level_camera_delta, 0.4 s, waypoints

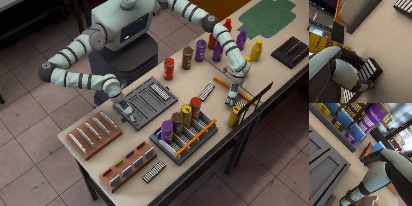R -124 1431 899, 0 100 0, 67 0 -75, 81, tips 13 -10 103, 18 89 104, 3 90 105. L 401 1496 1033, 16 98 -6, 39 0 92, 31, tips 13 -16 104, 20 -59 105, 5 -59 106. Base. Camera 1511, 0 82 57, 100 0 0

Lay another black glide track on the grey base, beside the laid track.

R500500500500500500500 L470464502500501501486t501486497i499507498m500508498 B500500500
